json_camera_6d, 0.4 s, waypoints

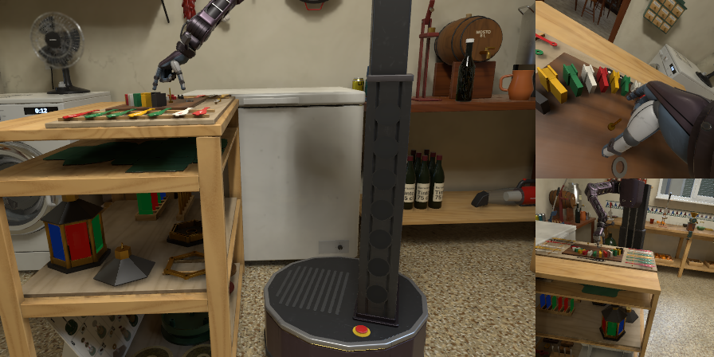R -316 -291 1238, -2 99 10, -98 -4 22, 60, tips 13 -10 103, 13 89 104, 5 37 63, -8 34 55, -18 32 50. Base. Camera 944, -2 -96 -27
{"arm": {"position": [-0.316, -0.291, 1.238], "rotation": [-0.220, 0.096, -0.971, -0.975, -0.044, 0.217], "gripper": 0.060, "thumb": [0.013, -0.010, 0.103], "index": [0.013, 0.089, 0.104], "middle": [0.005, 0.037, 0.063], "ring": [-0.008, 0.034, 0.055], "little": [-0.018, 0.032, 0.050]}, "base": [0.000, 0.000, 0.000]}

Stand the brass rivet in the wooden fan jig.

{"arm": {"position": [-0.316, -0.289, 1.238], "rotation": [-0.221, 0.096, -0.971, -0.975, -0.043, 0.217], "gripper": 0.046, "thumb": [0.012, 0.000, 0.101], "index": [0.012, 0.078, 0.101], "middle": [0.005, 0.036, 0.062], "ring": [-0.008, 0.034, 0.055], "little": [-0.017, 0.032, 0.050]}, "base": [0.000, 0.000, 0.000]}
